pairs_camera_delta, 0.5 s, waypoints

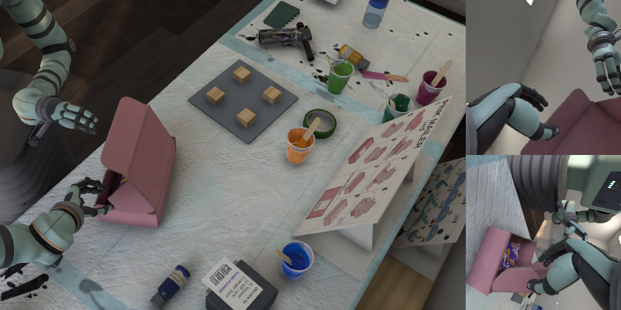R -278 95 1023, 61 4 79, -54 -71 45, 35, tips 13 15 105, 17 63 106, 4 64 105. L -314 -62 1066, 90 44 4, -21 33 92, 36, tips 12 -15 104, 18 -64 105, 4 -64 105. Base. Camera 1089, 5 -57 -82

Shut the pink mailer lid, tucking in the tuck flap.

R: position x=+0 y=+1 z=+0 rotation rx=+0.0 ry=+0.1 rz=+0.0 grip=+1 thumb thumb_x=+0 thumb_y=-1 thumb_z=+0 index index_x=+0 index_y=+0 index_z=+0 middle middle_x=+0 middle_y=+0 middle_z=+0 | L: position x=+1 y=-22 z=+31 rotation rx=+20.4 ry=+21.4 rz=+13.0 grip=+1 thumb thumb_x=+0 thumb_y=-1 thumb_z=+0 index index_x=+0 index_y=+0 index_z=+0 middle middle_x=+0 middle_y=+0 middle_z=+0 | base forward=+0 left=+0 turn_left=+0.0
